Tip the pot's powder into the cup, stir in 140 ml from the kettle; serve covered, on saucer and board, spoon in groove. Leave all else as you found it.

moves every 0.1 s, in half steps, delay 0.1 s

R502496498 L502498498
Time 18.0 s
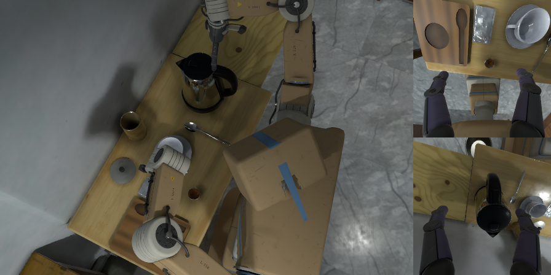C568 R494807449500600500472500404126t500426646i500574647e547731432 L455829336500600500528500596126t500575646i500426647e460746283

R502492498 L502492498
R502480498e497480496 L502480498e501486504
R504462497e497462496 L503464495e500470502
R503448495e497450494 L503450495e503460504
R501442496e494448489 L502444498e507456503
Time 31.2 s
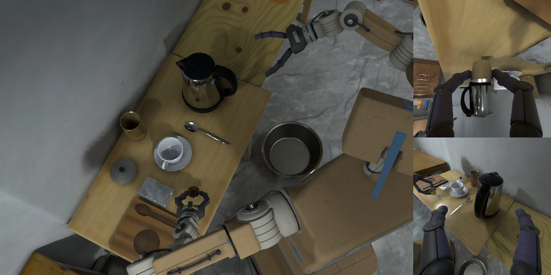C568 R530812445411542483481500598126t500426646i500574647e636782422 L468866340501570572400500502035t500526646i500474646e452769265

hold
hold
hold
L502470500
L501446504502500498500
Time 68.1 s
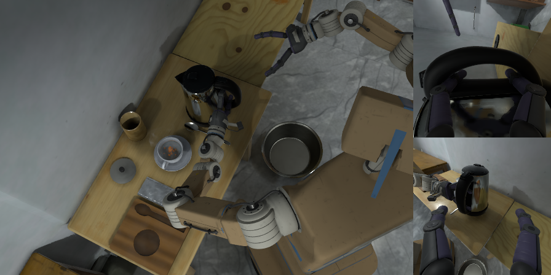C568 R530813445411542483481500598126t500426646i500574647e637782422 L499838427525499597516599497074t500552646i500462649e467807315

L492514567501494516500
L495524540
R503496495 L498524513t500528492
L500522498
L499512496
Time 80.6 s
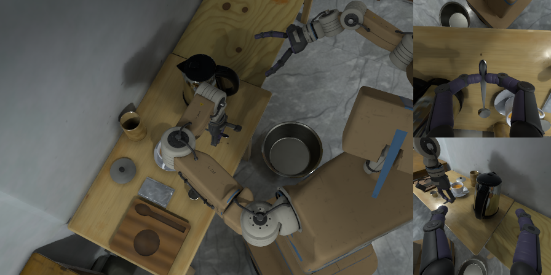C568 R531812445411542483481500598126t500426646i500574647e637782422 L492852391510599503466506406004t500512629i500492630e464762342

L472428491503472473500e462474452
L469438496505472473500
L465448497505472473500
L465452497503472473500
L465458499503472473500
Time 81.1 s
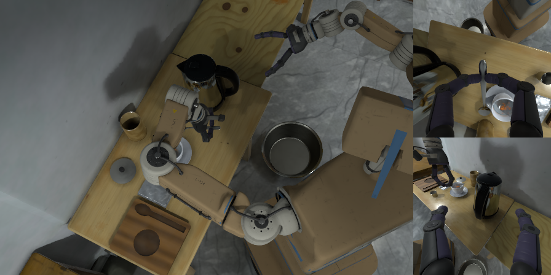C568 R531812445411542483481500598126t500426646i500574647e636782422 L485837390530595511491514401004t500512629i500492630e456758330

L465462499505472473500
L467466498505472473500
L467470498505474473500
L469472498503474473500
L469476498503474475500
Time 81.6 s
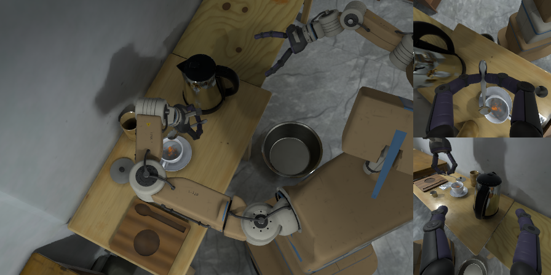C568 R530812445411542483481500598126t500426646i500574647e636782422 L475827391549584524520516403004t500512629i500492630e451759320

L469478498505472475500
L471480499505472473500
L471482497505472473500
L471484497505472475500
L471484497505472475500
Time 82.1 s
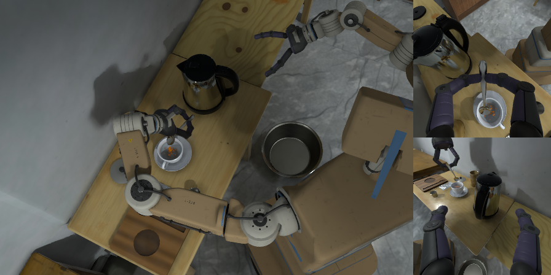C568 R530812445411542483481500598126t500426646i500574647e636782422 L467822391560569540547511412004t500512629i500492630e448763312

L471486499505472475500
L475488499504476477500
L481488497504480479500
L491492498
L500494498501496496500
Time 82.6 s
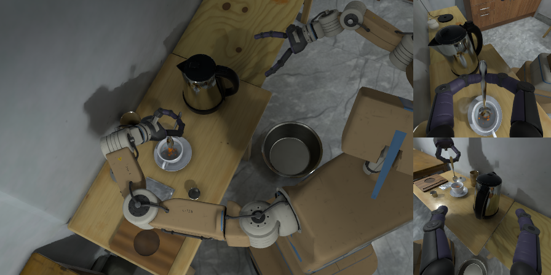C568 R530812445411542483481500598126t500426646i500574647e636782422 L459819392562554557567501426003t500512629i500492630e447768304

L504496499500498500500
hold
hold
hold
hold
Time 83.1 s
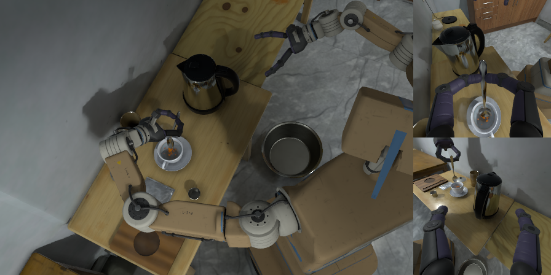C568 R530812445411542483481500598126t500426646i500574647e636782422 L459818392562553558569500427003t500512629i500492630e447769303

L506496499
L508496500
hold
L506498499
hold
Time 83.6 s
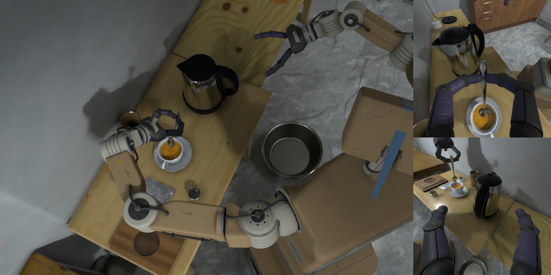C568 R530812445411542483481500598126t500426646i500574647e636782422 L459818392562553558569500427003t500512629i500492630e447769303

hold
hold
hold
hold
L504498497
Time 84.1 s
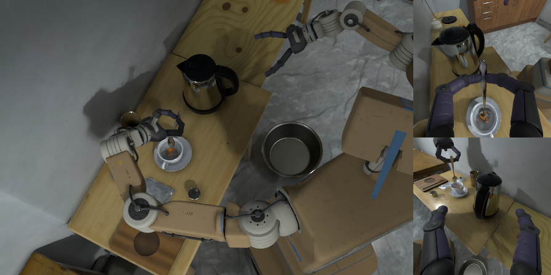C568 R530812445411542483481500598126t500426646i500574647e636782422 L459819392562553558569500427003t500512629i500492630e447769303

L504514499
L502532500
L502542500t500498500
L502546500
L502544502i500503499
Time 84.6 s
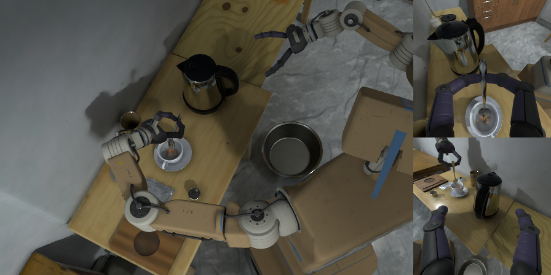C568 R530812445411542483481500598126t500426646i500574647e636782422 L459825392562553558568500427003t500512629i500492630e447772305

L502546500t500498499
L502542500
L502538500
L494522503
L489504508
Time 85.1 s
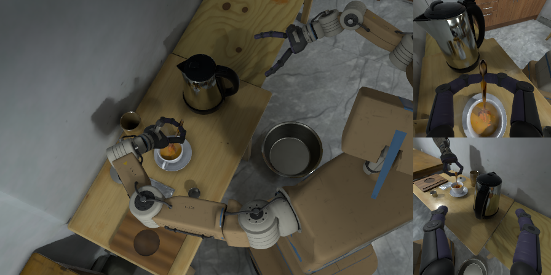C568 R530812445411542483481500598126t500426646i500574647e636782422 L459838393562553558568500427002t500511630i500493630e449777309

L501496514
L519496515
L529496501
L529496480
L514496469
